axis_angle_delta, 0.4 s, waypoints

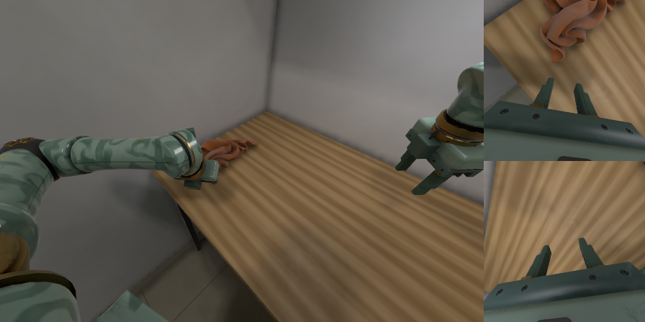R 584 -190 975, 11 -6 -99, -92 -39 -8, 55. L 453 283 867, 43 15 -89, 32 -95 0, 40. Base. Head 26 43. Camera 191 36 1264, 66 32 -68, 43 -90 0

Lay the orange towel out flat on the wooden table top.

right position: 0.0 0.0 0.0
left position: 0.2 1.7 -1.4; rotation: -0.10 -0.21 0.97 10.4
base: 0.0 0.0 0.0
